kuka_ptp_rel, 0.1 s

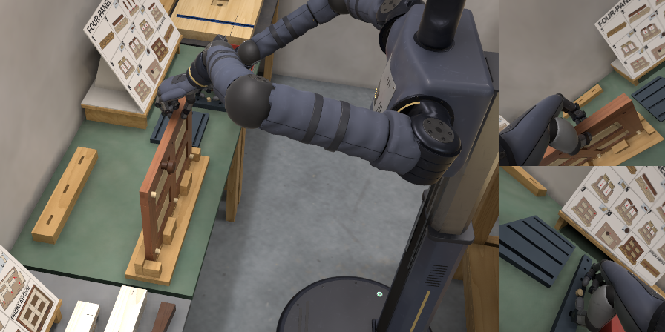R joints 42 62 -77 78 33 -22 56, 556 -446 844, 7 -1 -100, 99 -8 7, 13, tips 18 27 107, 18 66 108, 6 43 74, -10 40 66, -21 39 60. L joints 105 4 -115 87 67 -61 89, 584 -69 1102, 0 0 -100, -100 9 0, 14, tips 15 -30 124, 23 -59 126, 7 -59 125, -10 -43 56, -22 -42 51. Torso joints 831. Camera 353 1106 2125, 3 -71 -71, -99 -9 5

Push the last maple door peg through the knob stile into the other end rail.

R: PTP_REL {A1 -0.11, A2 -0.18, A3 0.01, A4 -0.32, A5 -0.06, A6 0.19, A7 0.00}
R: GRIP(12.6)
L: GRIP(0.0)
